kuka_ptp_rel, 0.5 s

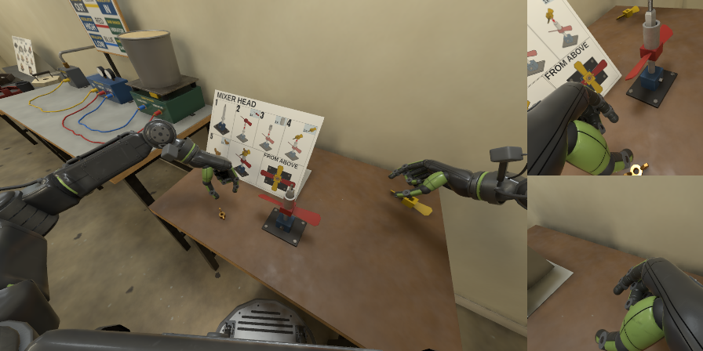R joints -12 66 27 117 -93 60 -138, 431 -340 162, 13 65 -75, 98 -21 -1, 33, tips 15 13 124, 15 80 125, 6 43 74, -10 40 66, -22 39 60. L joints 66 54 -63 104 108 -69 -12, 415 135 115, -34 -19 -92, -46 89 -1, 24, tips 15 -20 124, 15 -74 125, 6 -44 74, -10 -40 66, -22 -39 60. Torso joints 359. Base. Camera 101 4 527, 68 4 -73, 6 -100 0

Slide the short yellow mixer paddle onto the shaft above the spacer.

R: PTP_REL {A1 -4.72, A2 -2.17, A3 4.78, A4 -7.63, A5 -15.76, A6 -0.26, A7 7.03}
L: PTP_REL {A1 -2.48, A2 1.81, A3 -0.29, A4 4.76, A5 -4.88, A6 -0.62, A7 -16.20}
L: GRIP(24.3)
